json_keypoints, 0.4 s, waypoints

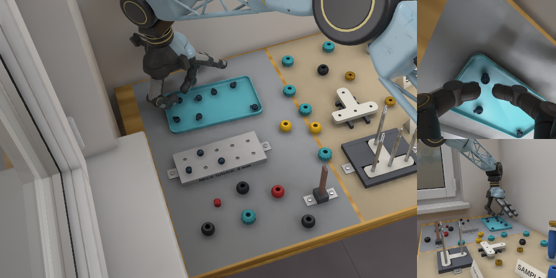R 815 430 809, -3 -11 -99, 61 -79 7, 15, tips 0 -20 158, 30 123 159, 0 18 160, -30 125 157. Base. Camera -47 462 1715, 62 -6 -78, -19 -98 -8
{"arm": {"points": [818.3, 443.3, 928.4, 804.5, 444.0, 807.9, 825.7, 416.4, 810.4], "thumb": [0.0, -20.2, 158.2], "index": [30.3, 122.8, 158.8], "middle": [0.0, 17.9, 160.1], "ring": [-30.3, 124.6, 156.8]}, "base": [0.0, 0.0, 0.000]}

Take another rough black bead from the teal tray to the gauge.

{"arm": {"points": [821.8, 446.1, 913.5, 808.1, 447.0, 793.0, 828.5, 419.3, 795.4], "thumb": [0.0, -19.4, 158.3], "index": [30.3, 125.0, 156.6], "middle": [0.0, 18.2, 160.5], "ring": [-30.3, 124.6, 156.9]}, "base": [-0.2, 0.0, 0.000]}
